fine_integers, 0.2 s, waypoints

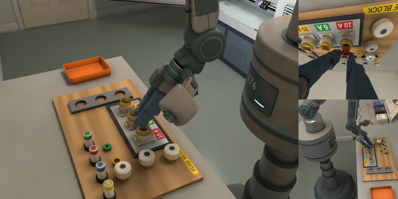R 485 25 90, 59 4 -81, 11 99 13, 20. Camera 569 567 566, -15 -79 -60, -98 19 0
48536,2509,8975,1897,25112,1148,2033

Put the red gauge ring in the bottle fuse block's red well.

48654,2710,8238,2034,25110,1026,1553
